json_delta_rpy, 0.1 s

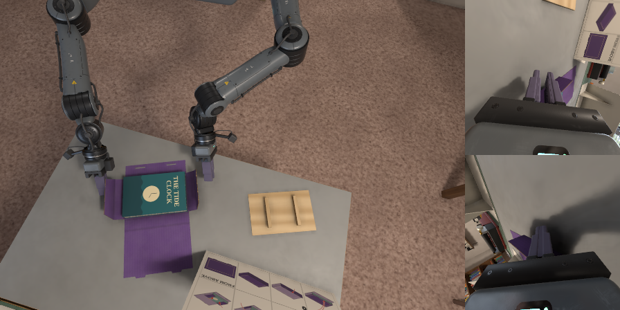R 819 -206 23, 71 15 -69, -67 -18 -72, 0. L 721 134 47, 71 20 -68, 71 -10 70, 14. Base. Camera 975 200 890, -38 0 -93, -14 99 6

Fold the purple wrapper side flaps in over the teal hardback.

{"right": {"position": {"x": -0.5, "y": -1.3, "z": 0.5}, "rotation": {"roll": 0.7, "pitch": -0.1, "yaw": 0.5}, "grip": 0.13}, "left": {"position": {"x": 0.4, "y": -2.6, "z": -4.8}, "rotation": {"roll": -2.5, "pitch": -0.8, "yaw": 2.5}, "grip": 0.12}}
